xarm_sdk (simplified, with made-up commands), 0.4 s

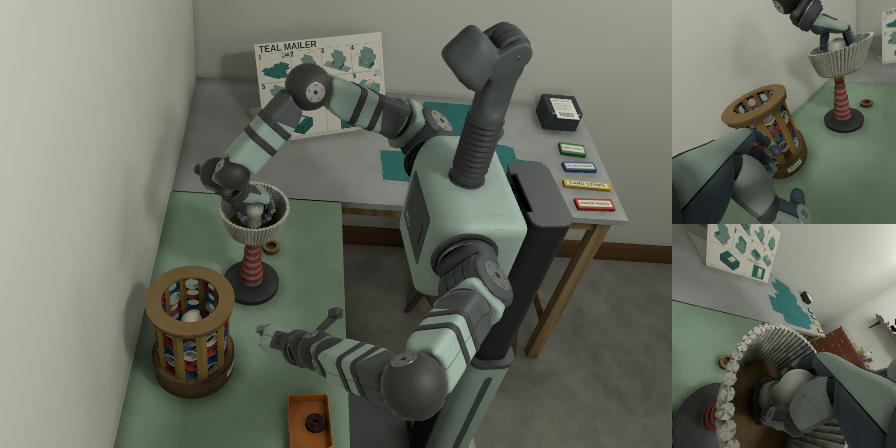R 438 -205 241, 1 1 -100, -88 -47 -1, 31, tips 11 19 104, 18 61 105, 4 63 105, -10 57 102. L 383 123 210, -21 -40 -89, -89 46 0, 31, tips 13 -10 91, 13 -70 91, 5 -36 62, -8 -34 55. Base. Camera 495 928 1368, -16 -69 -70, -99 11 11
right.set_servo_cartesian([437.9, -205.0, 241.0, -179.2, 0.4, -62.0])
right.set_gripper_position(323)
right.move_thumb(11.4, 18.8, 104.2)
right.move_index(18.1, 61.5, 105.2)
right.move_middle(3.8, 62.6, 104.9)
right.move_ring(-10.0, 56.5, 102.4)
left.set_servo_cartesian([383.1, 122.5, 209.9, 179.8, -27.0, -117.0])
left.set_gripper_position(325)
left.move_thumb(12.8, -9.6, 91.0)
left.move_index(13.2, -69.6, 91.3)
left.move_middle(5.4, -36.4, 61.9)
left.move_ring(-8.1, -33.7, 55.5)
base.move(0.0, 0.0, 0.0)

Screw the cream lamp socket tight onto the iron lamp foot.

right.set_servo_cartesian([438.4, -205.2, 239.7, -179.3, 0.4, -69.7])
right.set_gripper_position(164)
right.move_thumb(17.6, 48.7, 93.2)
right.move_index(16.8, 41.7, 99.3)
right.move_middle(4.3, 50.5, 101.0)
right.move_ring(-10.1, 57.3, 102.4)
left.set_servo_cartesian([383.4, 122.4, 209.9, 179.7, -26.9, -117.0])
left.set_gripper_position(326)
left.move_thumb(12.8, -8.7, 91.1)
left.move_index(13.2, -69.7, 91.2)
left.move_middle(5.4, -36.4, 62.0)
left.move_ring(-8.1, -33.9, 54.9)
base.move(0.1, 0.0, 0.0)
